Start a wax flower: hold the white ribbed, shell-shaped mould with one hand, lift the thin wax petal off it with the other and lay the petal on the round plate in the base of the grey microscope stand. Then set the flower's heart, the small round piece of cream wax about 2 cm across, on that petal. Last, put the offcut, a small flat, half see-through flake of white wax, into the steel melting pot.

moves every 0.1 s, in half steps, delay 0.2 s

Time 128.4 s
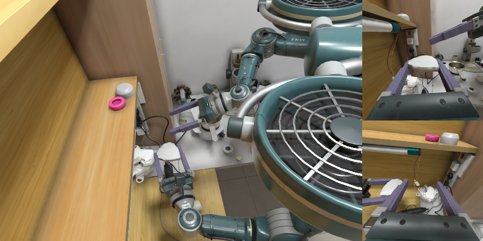C544 R469631371407536497496500600077e550593417 L467643358473500596596500527067e538643293

R498510438499508478500
R499506468498504488500
R500504486
hold
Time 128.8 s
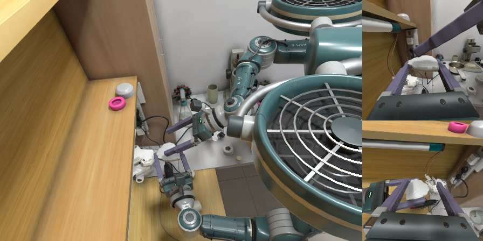C544 R468633355415552503504500600077e545591401 L467643358473500596596500527067e538643293

R500500500500500500500
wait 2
R498504500500500500503
R496508502
R492516500
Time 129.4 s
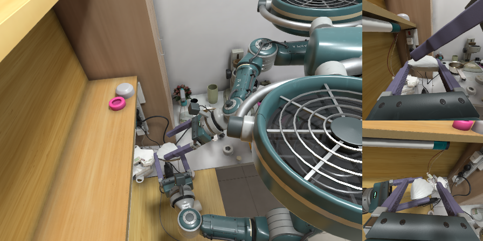C544 R468633355415553503504500600077e545592401 L467643358473500596596500527067e538643293

R492522500
R494526500
R496526502
R496520500
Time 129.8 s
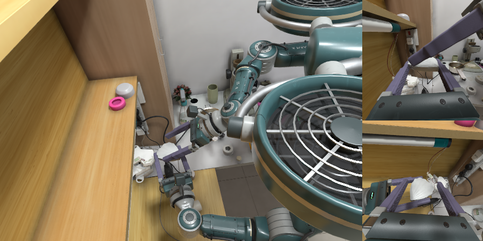C544 R467637355415553503504500600080e545594400 L467643358473500596596500527067e538643293

R498514500
hold
R500502500
hold
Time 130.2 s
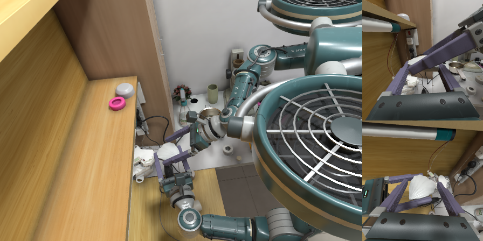C544 R466641355415553503504500600080e545596399 L467643358473500596596500527067e538643293

hold
R500500500500500500496
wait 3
R500500500500500500496
hold
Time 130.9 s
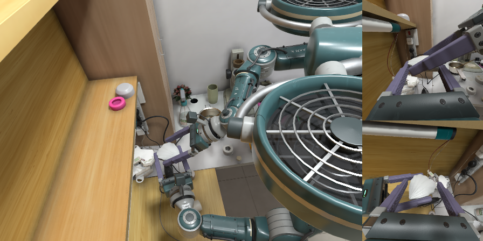C544 R466641355415553503504500600076e545596399 L467643358473500596596500527067e538643293

R500500500500500500496
hold
R500500500500500500496
hold
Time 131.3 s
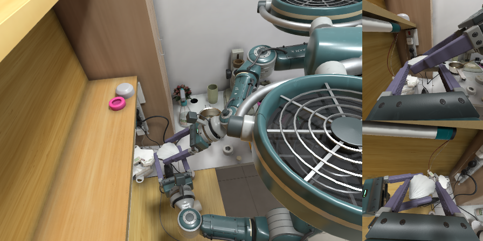C544 R466641355415553503504500600068e545596399 L467643358473500596596500527067e538643293

hold
hold
R500500500500500500496
hold
hold
L500500500500500500513
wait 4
